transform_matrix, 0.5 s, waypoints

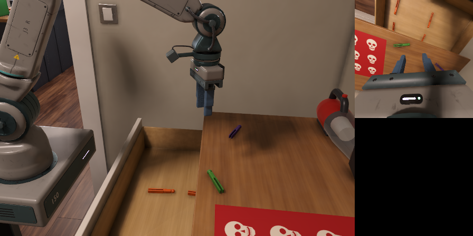R 536 116 1063, 0 -1 -100, -41 91 -1, 44. Camera 556 -612 1404, -11 88 -46, 99 13 0
matrix: -0.913 -0.407 0.001 0.536 -0.407 0.913 -0.006 0.116 0.001 -0.006 -1.000 1.063; gripper: 0.044

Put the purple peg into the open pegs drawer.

matrix: -0.557 -0.830 0.010 0.618 -0.830 0.557 -0.004 0.284 -0.002 -0.011 -1.000 0.982
